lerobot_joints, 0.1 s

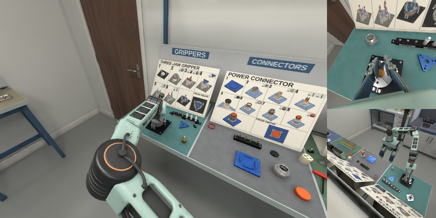R joints -90 68 -71 81 -104 -35 -17, 557 541 80, 62 29 -73, 43 -90 1, 18. Torso joints 334. Base. Camera -5 180 606, 70 41 -59, 51 -86 0
{"j1.pos": -90.0, "j2.pos": 68.1, "j3.pos": -71.5, "j4.pos": 81.1, "j5.pos": -103.9, "j6.pos": -34.6, "j7.pos": -17.0, "grip.pos": 13, "t1.pos": 334.3, "forward.pos": 0.0, "left.pos": 0.0, "turn_left.pos": 0.0}

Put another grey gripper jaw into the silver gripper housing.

{"j1.pos": -91.9, "j2.pos": 65.9, "j3.pos": -71.6, "j4.pos": 84.6, "j5.pos": -103.6, "j6.pos": -34.0, "j7.pos": -19.4, "grip.pos": 13, "t1.pos": 334.4, "forward.pos": 0.0, "left.pos": 0.0, "turn_left.pos": 0.0}
